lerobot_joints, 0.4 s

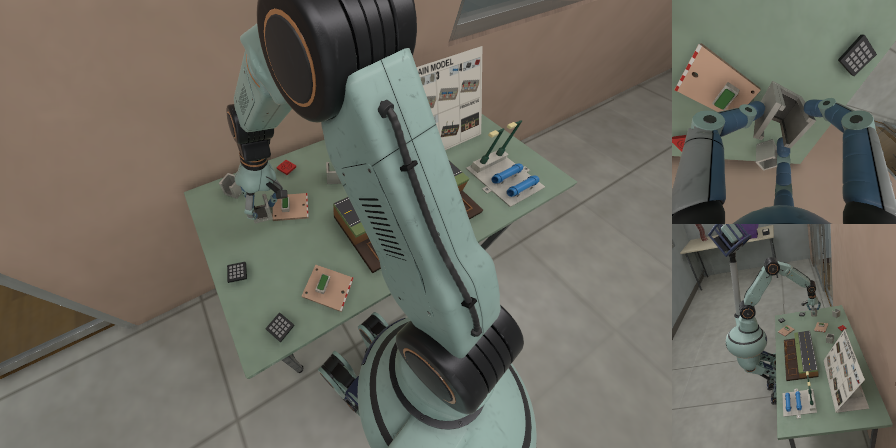R joints 3 25 102 16 40 -82, 493 11 122, 7 16 -98, 39 91 18, 52, tips 0 -33 146, 30 17 146, -30 17 146. Torso joints 220. Base. Camera 27 162 704, 40 -37 -84, -68 -73 0
{"j1.pos": 3.3, "j2.pos": 25.4, "j3.pos": 101.6, "j4.pos": 15.6, "j5.pos": 40.3, "j6.pos": -81.9, "grip.pos": 37, "thumb_x.pos": 0.0, "thumb_y.pos": -32.7, "thumb_z.pos": 146.3, "index_x.pos": 30.3, "index_y.pos": 16.7, "index_z.pos": 146.3, "middle_x.pos": -30.5, "middle_y.pos": 16.9, "middle_z.pos": 146.2, "t1.pos": 219.7, "forward.pos": 0.0, "left.pos": 0.0, "turn_left.pos": 0.0}

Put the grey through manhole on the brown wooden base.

{"j1.pos": 12.6, "j2.pos": 15.8, "j3.pos": 115.3, "j4.pos": 18.4, "j5.pos": 35.9, "j6.pos": -76.9, "grip.pos": 26, "thumb_x.pos": 0.0, "thumb_y.pos": -21.8, "thumb_z.pos": 142.9, "index_x.pos": 14.5, "index_y.pos": 9.5, "index_z.pos": 141.3, "middle_x.pos": -15.5, "middle_y.pos": 9.8, "middle_z.pos": 141.3, "t1.pos": 219.7, "forward.pos": 0.1, "left.pos": 0.0, "turn_left.pos": 0.0}
